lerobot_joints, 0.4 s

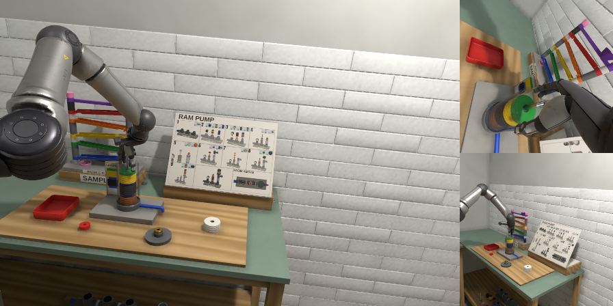R joints 129 4 -44 105 -84 55 56, 471 -355 194, 0 0 -100, 95 32 0, 69, tips 13 -1 105, 20 80 106, 5 80 105, -8 34 49. Torso joints 800. Base. Camera -521 -266 611, 85 -40 -34, -40 -91 9
{"j1.pos": 128.8, "j2.pos": 3.8, "j3.pos": -44.3, "j4.pos": 104.8, "j5.pos": -84.4, "j6.pos": 55.4, "j7.pos": 56.2, "grip.pos": 85, "thumb_x.pos": 12.7, "thumb_y.pos": -0.8, "thumb_z.pos": 104.7, "index_x.pos": 20.3, "index_y.pos": 80.5, "index_z.pos": 105.8, "middle_x.pos": 5.0, "middle_y.pos": 80.2, "middle_z.pos": 105.2, "ring_x.pos": -8.1, "ring_y.pos": 34.1, "ring_z.pos": 48.7, "t1.pos": 800.4, "forward.pos": 0.0, "left.pos": 0.0, "turn_left.pos": 0.0}

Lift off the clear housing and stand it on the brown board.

{"j1.pos": 136.7, "j2.pos": -1.8, "j3.pos": -50.2, "j4.pos": 105.2, "j5.pos": -93.7, "j6.pos": 60.3, "j7.pos": 67.1, "grip.pos": 67, "thumb_x.pos": 13.4, "thumb_y.pos": 16.1, "thumb_z.pos": 105.4, "index_x.pos": 19.9, "index_y.pos": 73.2, "index_z.pos": 106.8, "middle_x.pos": 5.1, "middle_y.pos": 71.0, "middle_z.pos": 105.0, "ring_x.pos": -8.1, "ring_y.pos": 35.8, "ring_z.pos": 46.6, "t1.pos": 800.5, "forward.pos": 0.0, "left.pos": 0.0, "turn_left.pos": 0.0}
